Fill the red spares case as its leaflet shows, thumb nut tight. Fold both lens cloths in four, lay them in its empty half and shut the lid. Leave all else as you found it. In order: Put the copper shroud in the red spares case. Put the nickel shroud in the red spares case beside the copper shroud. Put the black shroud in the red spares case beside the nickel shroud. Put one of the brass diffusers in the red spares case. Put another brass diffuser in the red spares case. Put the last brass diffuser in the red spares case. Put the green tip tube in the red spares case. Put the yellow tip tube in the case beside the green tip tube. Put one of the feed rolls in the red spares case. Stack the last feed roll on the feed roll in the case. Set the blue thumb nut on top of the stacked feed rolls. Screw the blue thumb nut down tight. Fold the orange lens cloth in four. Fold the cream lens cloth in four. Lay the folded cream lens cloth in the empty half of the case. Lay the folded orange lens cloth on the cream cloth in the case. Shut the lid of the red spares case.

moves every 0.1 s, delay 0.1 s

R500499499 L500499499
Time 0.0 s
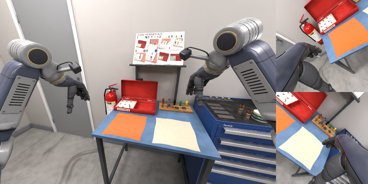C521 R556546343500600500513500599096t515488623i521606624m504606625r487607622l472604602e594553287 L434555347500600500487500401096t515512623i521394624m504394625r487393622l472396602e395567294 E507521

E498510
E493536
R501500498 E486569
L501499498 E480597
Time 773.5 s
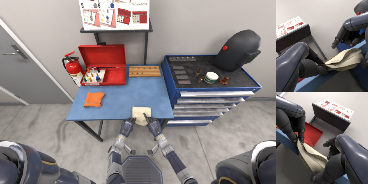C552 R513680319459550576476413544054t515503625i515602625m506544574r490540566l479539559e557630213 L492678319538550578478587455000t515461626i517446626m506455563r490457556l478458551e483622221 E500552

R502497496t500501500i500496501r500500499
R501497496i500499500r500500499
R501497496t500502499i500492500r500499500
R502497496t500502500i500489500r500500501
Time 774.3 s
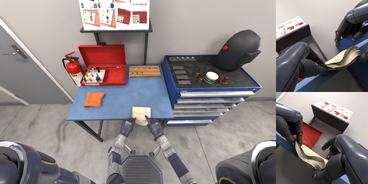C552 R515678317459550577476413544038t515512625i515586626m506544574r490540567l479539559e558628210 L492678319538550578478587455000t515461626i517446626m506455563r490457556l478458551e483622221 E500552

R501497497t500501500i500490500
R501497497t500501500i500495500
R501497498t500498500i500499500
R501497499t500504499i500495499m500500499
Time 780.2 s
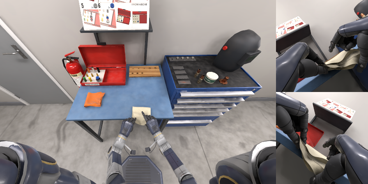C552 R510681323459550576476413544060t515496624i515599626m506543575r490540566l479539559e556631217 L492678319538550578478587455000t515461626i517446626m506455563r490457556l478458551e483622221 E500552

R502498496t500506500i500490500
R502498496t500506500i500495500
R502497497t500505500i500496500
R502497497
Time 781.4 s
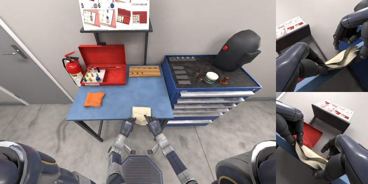C552 R513678320459550576476413544031t515514624i515578626m506543574r490540566l479539560e557629212 L492678319538550578478587455000t515461626i517446626m506455563r490457556l478458551e483622221 E500552

R501496498t500503500
R502497497t500501500i500497500
R502498497t501506500i501492499m500500498r500500498l500500499
R501497498t500501500i500500499m499500500r500500499l501500500
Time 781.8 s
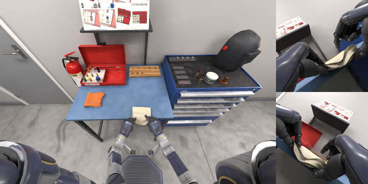C552 R514676319459550576476413544028t515516624i515576626m506543574r490540566l479539560e558629211 L492678319538550578478587455000t515461626i517446626m506455563r490457556l478458551e483622221 E500552

Ri500502500m500500501
R500499499m500500501r500500501
hold
hold
R502499498
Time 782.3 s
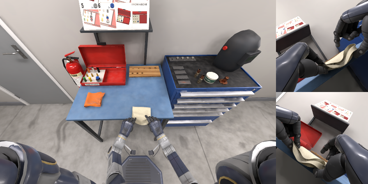C552 R514676319459550576476413544028t515517624i515576626m506543574r490540566l479539560e558628210 L492678319538550578478587455000t515461626i517446626m506455563r490457556l478458551e483622221 E500552

R504498498
R504498498
R505498497
R505497497
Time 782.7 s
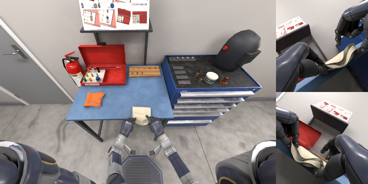C552 R516675318459550576476413544028t515517624i515576626m506543574r490540566l479539560e558628209 L492678319538550578478587455000t515461626i517446626m506455563r490457556l478458551e483622221 E500552

R504497498
hold
hold
R500500499
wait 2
R498500502
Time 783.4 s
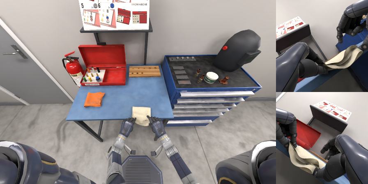C552 R517675317459550577476413544028t515517624i515576626m506543574r490540566l479539560e559628208 L492678319538550578478587455000t515461626i517446626m506455563r490457556l478458551e483622221 E500552

R496500505
R495501506
R495501505t500502500i500499500
R496500504t500506499i500494499m500500499r500500499l500500499
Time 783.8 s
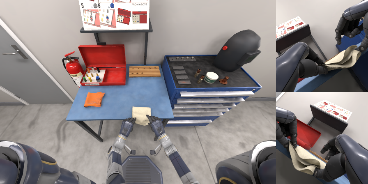C552 R516675319459550576476413544028t515517624i515576626m506543574r490540566l479539560e558628210 L492678319538550578478587455000t515461626i517446626m506455563r490457556l478458551e483622221 E500552

R497500504t500501500i500499500m500501500r499500500l499500500
R498500504t499500500i500499500m500500501r499500500
R498500503t500499500i500501500m500500501r500500501
R498501503l501500500
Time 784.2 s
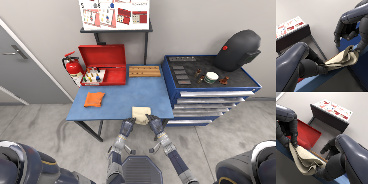C552 R515675322459550577476413544024t515519624i515574625m506544574r489540566l478539560e558629212 L492678319538550578478587455000t515461626i517446626m506455563r490457556l478458551e483622221 E500552

R498501503
R498499502
hold
hold
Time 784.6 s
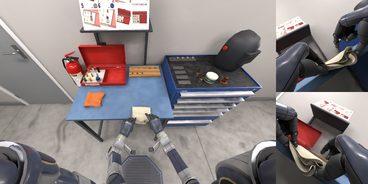C552 R514676323459550576476413544024t515519624i515574625m506543575r490540566l479539560e557630213 L492678319538550578478587455000t515461626i517446626m506455563r490457556l478458551e483622221 E500552

hold
hold
R503500495t500497500i500502500
R505499491t500497501
R506499489
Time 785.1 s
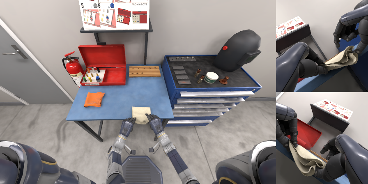C552 R516675321459550576476413544027t515517624i515575625m506543575r490540567l479539560e558629211 L492678319538550578478587455000t515461626i517446626m506455563r490457556l478458551e483622220 E500552

R506499489t500500501
R506499489t500501499
R506499489t500497499i500504500
R503501489503500501500t500491499i500509500
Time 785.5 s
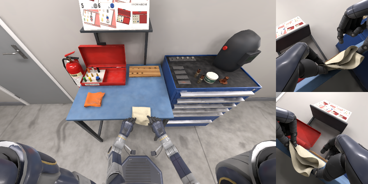C552 R518675317459550576476413544027t515517624i515576625m506543575r490540567l479539560e559628209 L492678319538550578478587455000t515461626i517446626m506455563r490457556l478458551e483622221 E500552

R501502488505500503500
R500502488506500503500
R500502488506500503500
R499503489506500503500
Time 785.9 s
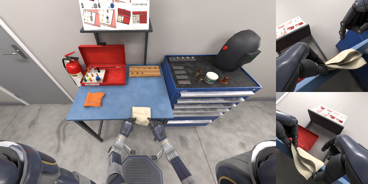C552 R519676312458543580480410538040t515509624i515585625m506543575r490540567l479539560e558627208 L492678319538550578478587455000t515461626i517446626m506455563r490457556l478458551e483622221 E500552

R499503489506500503500
R500502488507500504500
R500502489506499504500t500497500i500504500
R497505493506499503500t500489500i500512500
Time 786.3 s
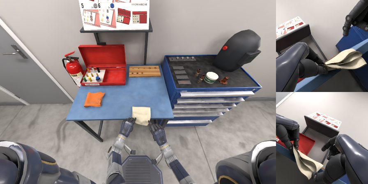C552 R519677307455532584485405528042t515507624i515586625m506543575r490540567l479539560e557629210 L492678319538550578478587455000t515461626i517446626m506455563r490457556l478458551e483622221 E500552

R495506497506500503500
R494507499506500503500
R494507500506500503500t500497500
R494507500506500503500
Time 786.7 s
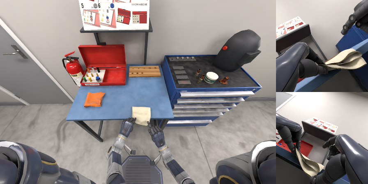C552 R517679306454523586489403520057t515497624i515596625m506543575r490540567l479539560e556631216 L492678319538550578478587455000t515461626i517446626m506455563r490457556l478458551e483622221 E500552

R494507499506500503500
R493508499506500503500
R494507499505500503500
R497503500503500501500
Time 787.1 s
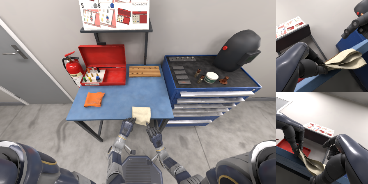C552 R514682306454513588494401511058t515496624i515597625m506543575r490540567l479539560e553634229 L492678319538550578478587455000t515461626i517446626m506455563r490457556l478458551e483622221 E500552

hold
R500500499
hold
hold
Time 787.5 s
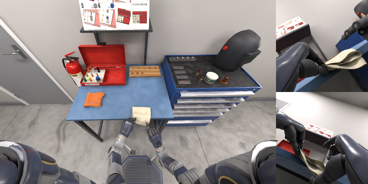C552 R514682306454511588494401509058t515496624i515597625m506543575r490540567l479539560e552634235 L492678319538550578478587455000t515461626i517446626m506455563r490457556l478458551e483622221 E500552

hold
R499500501
R498500503
R498499504
R498499505
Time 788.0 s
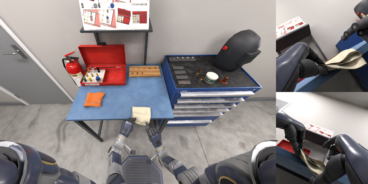C552 R514682307454511588494401509058t515496624i515597625m506543575r490540567l479539560e552634235 L492678319538550578478587455000t515461626i517446626m506455563r490457556l478458551e483622221 E500552

R498500505
R498500505
R499500504
R498499505
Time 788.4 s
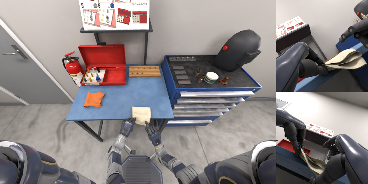C552 R513682310454511588494401510058t515496624i515597625m506543575r490540567l479539560e552634238 L492678319538550578478587455000t515461626i517446626m506455563r490457556l478458551e483622220 E500552

R498499505
R498500504
R498500504
R498499505
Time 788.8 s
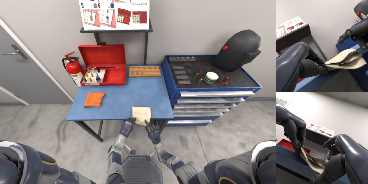C552 R512682312454511588494401510058t515496624i515597625m506543575r490540567l479539560e551634240 L492678319538550578478587455000t515461626i517446626m506455563r490457556l478458551e483622221 E500552

R499500505
R499500505
R498499505
R498499505
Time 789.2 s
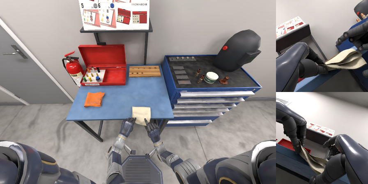C552 R512682315453511588494401509058t515496624i515597625m506543575r490540567l479539560e550634242 L492678319538550578478587455000t515461626i517446626m506455563r490457556l478458551e483622220 E500552

R498500504
R498500504
R498499505
R499500505
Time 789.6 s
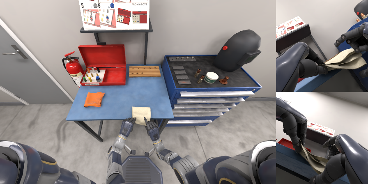C552 R511682317454511588494401510058t515496624i515597625m506543575r490540567l479539560e549634246 L492678319538550578478587455000t515461626i517446626m506455563r490457556l478458551e483622220 E500552

R499500504
R498499504
R498499504
R498499505t500503500i500498500
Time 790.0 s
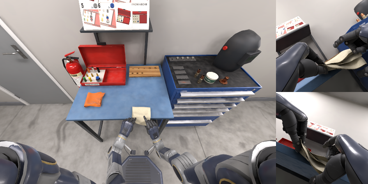C552 R510682319454511588494401510058t515496624i515597625m506543575r490540567l479539560e548634249 L492678319538550578478587455000t515461626i517446626m506455563r490457556l478458551e483622220 E500552

R499498503t500504501i500497501r500500499
R500497500t500509501i500492501m500500498r500500498l500500499
R501497498t500503500i500497500m500500499r500500499l500499500
R501496498t500506500i500495500m500500499r500500499l500500499
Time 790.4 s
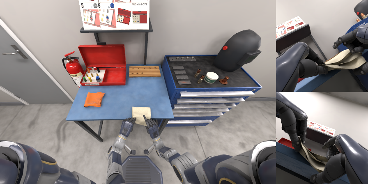C552 R510681320454511588494401510049t515503625i515591626m506544574r490540565l479539559e549634248 L492678319538550578478587455000t515461626i517446626m506455563r490457556l478458551e483622220 E500552

R501496498t500498500i500502500m500500501r500500501l500500501
R500495498t500499500i500501500
R500495498t500503500i500497500
R502496498t500503500i500498500
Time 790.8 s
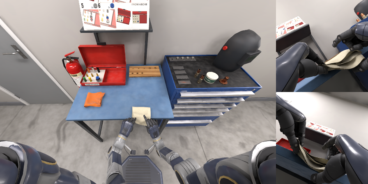C552 R511680320453511588494401510049t515503625i515591626m506543574r490540566l478539560e550634243 L492678319538550578478587455000t515461626i517446626m506455563r490457556l478458551e483622220 E500552

R502496498501500501500t500503500i500497500
R502496497t500503500i500497500
R502496498
R502496498t500504500i500497500
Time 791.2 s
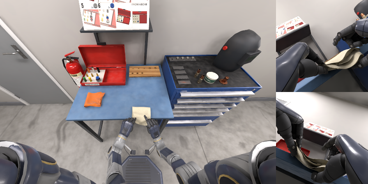C552 R512678319453510588495401509042t515508625i515586626m506544574r490540566l478539560e551634239 L492678319538550578478587455000t515461626i517446626m506455563r490457556l478458551e483622220 E500552

R501496498t500510500i500490500
R502497498t500501500i500498500l500500499
R502497499t500506499i500494499m500500498r500501498l500500498
R502497500t500502499m500500501r500501500l501500500
